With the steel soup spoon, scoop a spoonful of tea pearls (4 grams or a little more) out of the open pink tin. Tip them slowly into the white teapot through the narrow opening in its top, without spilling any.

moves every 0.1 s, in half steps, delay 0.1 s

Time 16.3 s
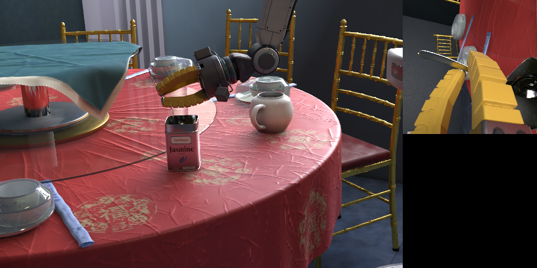C518 R477577568404526486514582556013e562499581

R504528501
R506522502501500496500
R510516503502500488500
R516512503503500484500
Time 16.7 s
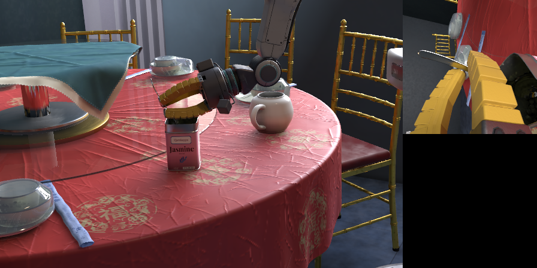C518 R478583568405527486515581556013e560505581

R513508503504500480500
R509508502504500477500
R499506502503500474500
R492502501503500474500
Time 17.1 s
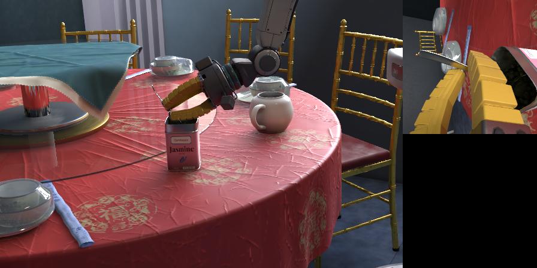C518 R480585568411544487529576559013e562498581

R487498500505500473500
R486496499505500473500
R484494497503500474500
R483494499504500477500
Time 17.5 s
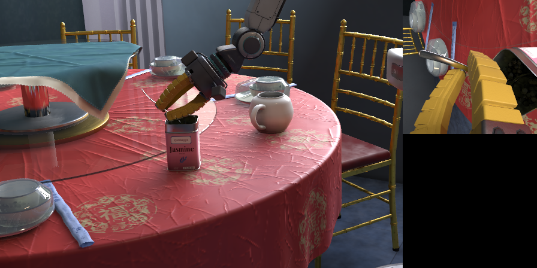C518 R477585568420559488541568561013e563495581

R483492499501500483500
R483492499502500488500
R483492499502500491500
R482492500500500490500
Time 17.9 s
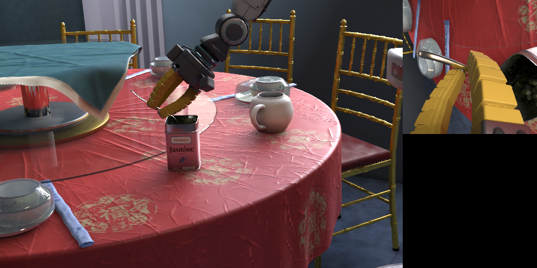C518 R473583567428569489550561562013e563495581

R483498499503500484500
R483504499504500477500
R486506499503500471500
R489506501504500470500
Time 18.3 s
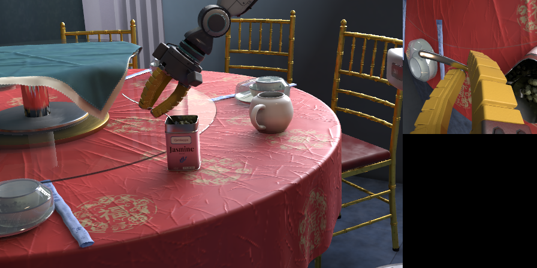C518 R469583567438578491557553563013e562498581

R493502502505500475500
R496496502503500484500
hold
R502498501499500502500
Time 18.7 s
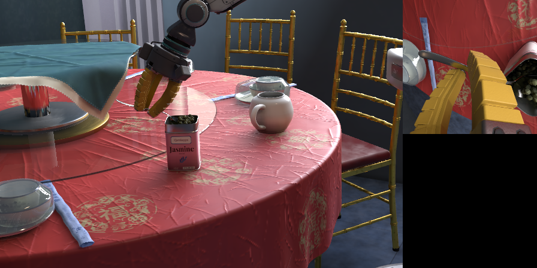C518 R467584567452587493565541564013e559509581

hold
hold
R500498500500500500500
hold
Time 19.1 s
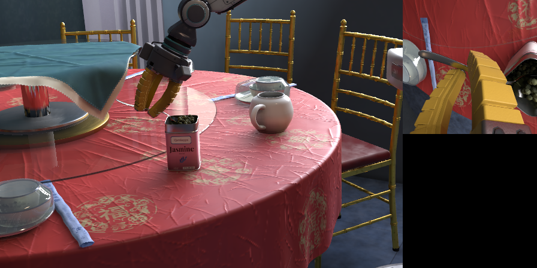C518 R468584567451587493564542564013e560508581

R502498501
hold
R499498507497506500500
R498500512493512499500
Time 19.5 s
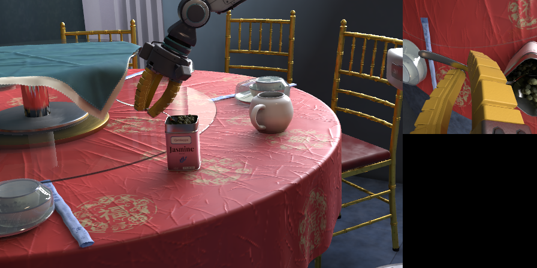C518 R468584567451587493565542563013e560508581

R500500513493516499500
R501498511494512498500
R501498498503496500500
R503498484512480502500
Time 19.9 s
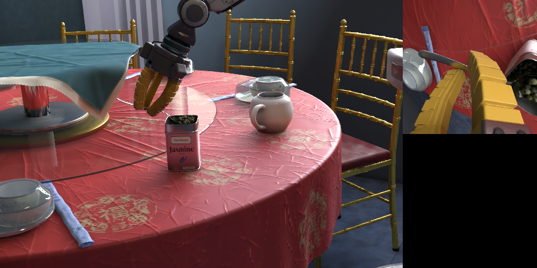C518 R467584569451587493570544556013e559508582

R506500477513472503500
R507498479513474503500
R504498493506488499500
R498498506496506499500
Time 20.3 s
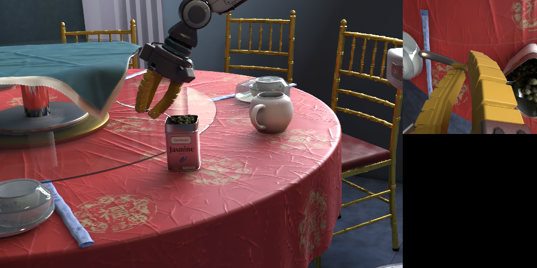C518 R468584565450587492558540571013e560508580

R497500513493514499500
R500498513493514499500
R501498508
hold
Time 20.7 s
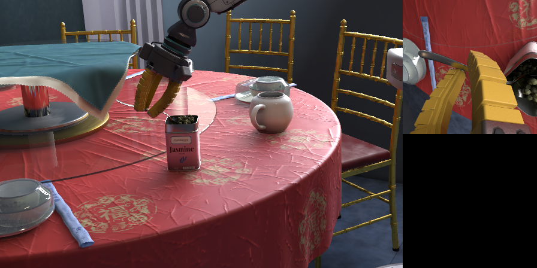C518 R468584567451587493564542564013e560508581

hold
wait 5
R502496501
R502494501
R502488501
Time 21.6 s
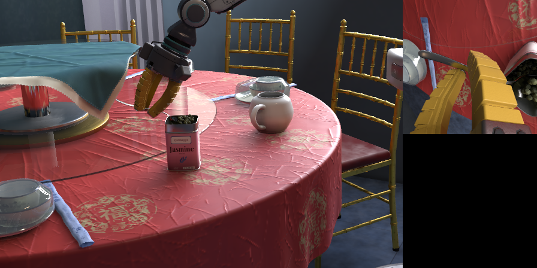C518 R468584567451587493564542564013e560508581

R502484501
R503478503
R506476505500502500500
R508474512
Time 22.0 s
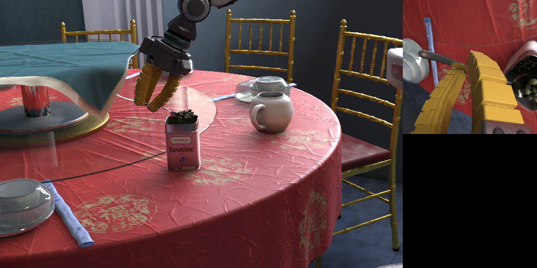C518 R468580567451587493564542564013e560506581

R514478517500502500500
R521482525500504500500
R527486533500506500500
R534492541500506497500
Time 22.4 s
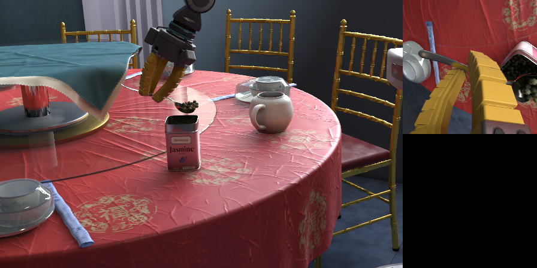C518 R472576572450586494566543562013e563495583

R540498549501506498500
R542502553500508500500
R545502555500510500500
R545502558501510498500
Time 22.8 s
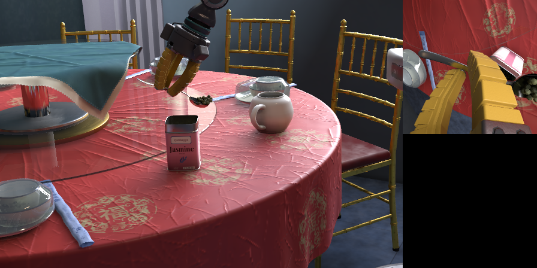C518 R480576581450586496569543559013e565488587

R547502560501510498500
R548504561501510498500
R548504561500512500500
R547504560500512500500
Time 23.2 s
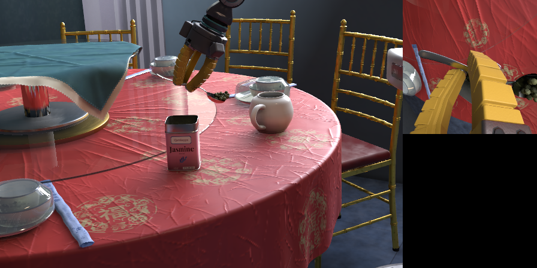C518 R490576594450587500573542553013e569480593

R547504562501512498500
R547504562501512498500
R546504561500514500500
R547504560500514500500
